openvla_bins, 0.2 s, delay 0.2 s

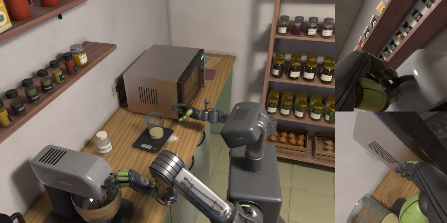R 46 10 1773, -97 25 -8, -20 -53 82, 96, tips 15 -25 115, 21 119 116, 4 119 117, -12 119 114, -28 117 93. L -207 271 1182, -97 21 15, 26 80 55, 6, tips 17 -41 124, 26 -60 126, 4 -65 126, -12 -63 121, -27 -57 110. Camera 1165, -6 -82 -57

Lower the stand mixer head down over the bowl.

128 128 128 128 128 128 255 128 128 128 128 128 128 128 128 128 128 128 128 128 128 128 130 127 127 128 128 128 186 127 150 128 126 107 128 128 110 128 128 110 129 127 112 128
